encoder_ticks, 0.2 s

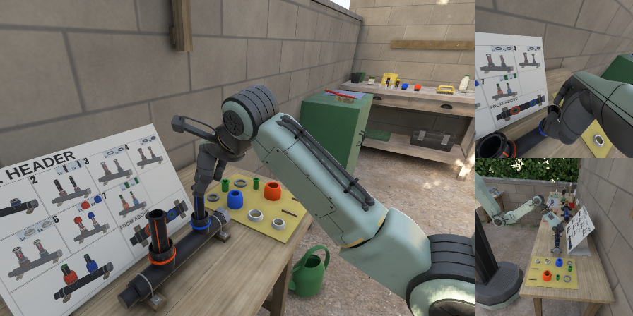R joints -11 17 108 -17 -87 53, 686 77 169, 22 26 -94, 76 -65 0, 10, tips 23 35 128, 24 77 130, 8 52 90, -13 48 79. Torso joints 730. Base. Camera 287 359 475, 63 -65 -43, -71 -70 2
1928,2244,3277,1852,1057,2649,10,23,35,128,24,77,130,8,52,90,-13,48,79,730,0,0,2048

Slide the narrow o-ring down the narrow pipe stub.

1928,2237,3266,1852,1073,2654,11,21,34,129,24,78,131,8,52,89,-13,49,79,730,0,0,2048
